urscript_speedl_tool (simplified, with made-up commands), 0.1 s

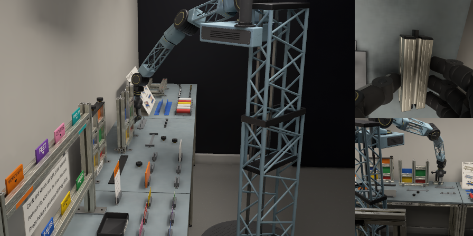R -304 805 2639, -30 95 -1, -95 -30 -2, 35, tips 0 -30 176, 30 29 178, 0 28 178, -30 27 178. Base. Camera 1621, 0 28 96, 100 -1 0

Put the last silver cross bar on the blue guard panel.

speedl(in_tool([0.000, 0.015, -0.046, 0.00, 0.00, 0.00]), a=5)
rq_move(225)
set_thumb([0.000, 0.043, -0.023])
set_index([0.000, -0.027, -0.008])
set_middle([0.000, -0.025, -0.008])
set_ring([0.000, -0.023, -0.007])
set_base([0.000, 0.000, 0.00])
